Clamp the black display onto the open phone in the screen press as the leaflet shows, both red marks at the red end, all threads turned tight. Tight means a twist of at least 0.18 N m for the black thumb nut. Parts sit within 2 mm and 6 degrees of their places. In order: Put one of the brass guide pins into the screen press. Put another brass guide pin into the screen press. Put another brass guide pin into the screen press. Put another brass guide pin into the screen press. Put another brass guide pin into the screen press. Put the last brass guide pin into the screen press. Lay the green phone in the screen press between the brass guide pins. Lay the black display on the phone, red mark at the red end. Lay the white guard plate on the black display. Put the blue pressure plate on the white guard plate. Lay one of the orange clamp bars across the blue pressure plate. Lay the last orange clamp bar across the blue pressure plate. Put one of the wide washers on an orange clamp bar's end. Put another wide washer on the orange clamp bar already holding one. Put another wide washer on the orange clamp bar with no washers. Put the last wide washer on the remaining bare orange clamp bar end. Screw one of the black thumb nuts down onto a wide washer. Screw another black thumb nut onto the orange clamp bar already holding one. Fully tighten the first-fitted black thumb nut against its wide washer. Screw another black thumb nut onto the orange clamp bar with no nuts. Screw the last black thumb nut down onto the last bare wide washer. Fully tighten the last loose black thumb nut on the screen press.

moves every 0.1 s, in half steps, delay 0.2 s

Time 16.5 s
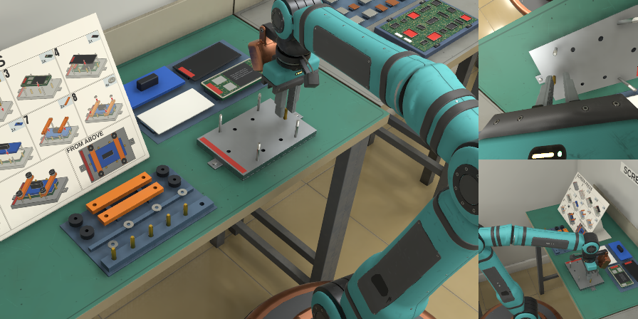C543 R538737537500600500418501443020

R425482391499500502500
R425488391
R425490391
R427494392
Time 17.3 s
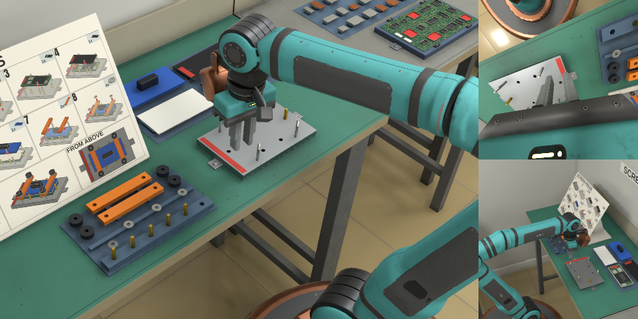C543 R514732502501600501418501443020

R424504390
R424510390
R426514394
R439518413
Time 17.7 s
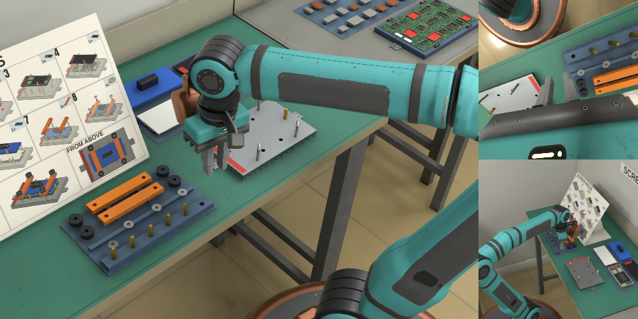C543 R501733484500600501418501443020

R456522434
R473518459
hold
R496504492
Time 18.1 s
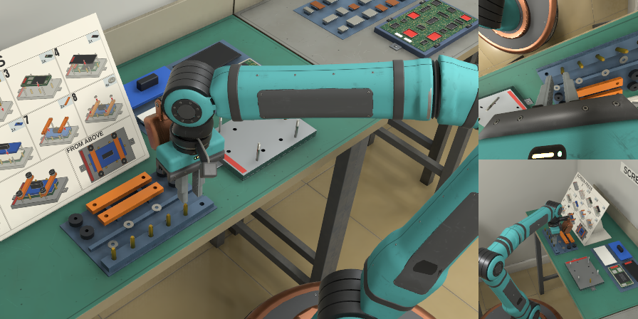C543 R492736471500600501418501442020

hold
hold
hold
R501518498
R503536500
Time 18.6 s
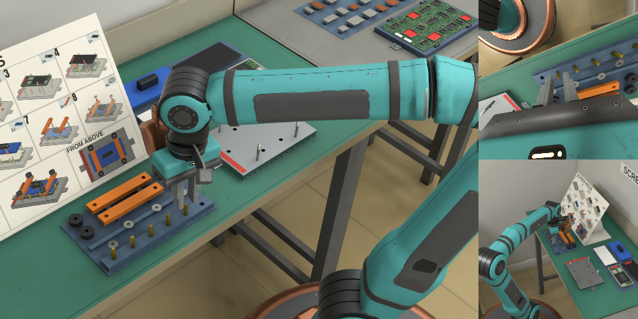C543 R490737469500600500418500443020

R502542501
R503536500
R501520498
hold
